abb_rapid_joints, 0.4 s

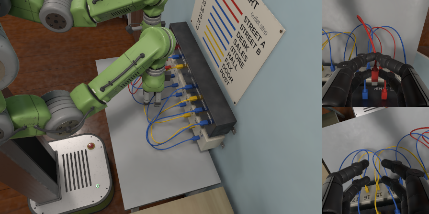R joints -17 -22 62 78 106 164 48, 425 -87 244, 0 1 -100, 25 97 1, 21, tips 18 -18 147, 18 19 146, -18 19 147, -18 -19 147. L joints -12 -19 77 54 58 -146 -21, 476 118 254, 0 1 -100, 1 100 1, 0, tips 19 4 146, 18 -5 146, -18 -12 146, -18 11 146. Torso joints 808. Base. Camera 257 -530 925, 23 49 -84, 95 -29 10
T_ROB_R: MoveAbsJ [-17.4,-21.8,62.3,77.6,106.4,163.9,47.7], vmax, fine, tool0;
T_ROB_R: g_MoveTo 21.3;
T_ROB_R: Set_thumb [18.4,-18.5,146.8];
T_ROB_R: Set_index [18.4,18.8,146.3];
T_ROB_R: Set_middle [-18.4,18.8,146.8];
T_ROB_R: Set_ring [-18.4,-18.7,146.9];
T_ROB_L: MoveAbsJ [-11.8,-19.5,77.1,54.2,57.6,-145.6,-20.6], vmax, fine, tool0;
T_ROB_L: g_MoveTo 0.0;
T_ROB_L: Set_thumb [18.9,4.0,146.1];
T_ROB_L: Set_index [18.4,-5.3,146.3];
T_ROB_L: Set_middle [-18.4,-11.8,145.9];
T_ROB_L: Set_ring [-18.4,11.1,146.2];
Set_torso [808.3];
Set_base [0.0,0.0,0.0];

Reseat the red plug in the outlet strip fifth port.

T_ROB_R: MoveAbsJ [-3.1,-31.5,70.2,78.9,106.1,163.8,42.9], vmax, fine, tool0;
T_ROB_R: Set_thumb [18.4,-18.4,146.8];
T_ROB_R: Set_index [18.4,18.9,146.2];
T_ROB_R: Set_middle [-18.4,19.3,147.2];
T_ROB_R: Set_ring [-18.4,-19.1,147.3];
T_ROB_L: MoveAbsJ [-23.3,-8.2,70.8,45.8,52.5,-138.5,-14.5], vmax, fine, tool0;
T_ROB_L: g_MoveTo 0.2;
T_ROB_L: Set_thumb [18.6,-27.3,123.1];
T_ROB_L: Set_index [18.4,37.7,111.3];
T_ROB_L: Set_middle [-18.4,31.2,114.3];
T_ROB_L: Set_ring [-18.4,-32.6,113.6];
